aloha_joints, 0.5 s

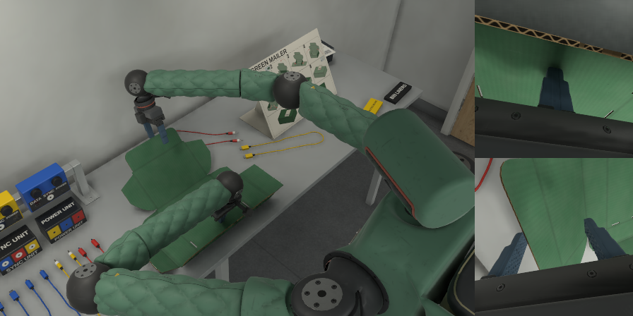R joints 87 10 -90 50 100 -101 -48, 958 -1 165, -32 0 -95, -95 1 32, 81. L joints 75 33 -97 119 59 -83 90, 629 14 16, 21 0 -98, 0 100 0, 0. Torso joints 673. Base. Camera -109 674 1296, 50 -50 -71, -71 -70 0
[1.313, 0.576, -1.695, 2.085, 1.030, -1.445, 1.563, 0.00, 1.519, 0.170, -1.575, 0.871, 1.749, -1.763, -0.838, 0.73, 0.673, 0.000, 0.000, 0.000]

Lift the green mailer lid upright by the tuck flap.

[1.306, 0.575, -1.702, 2.077, 1.016, -1.437, 1.563, 0.00, 1.553, 0.298, -1.563, 1.186, 1.754, -1.720, -0.652, 0.72, 0.668, 0.000, 0.000, 0.000]
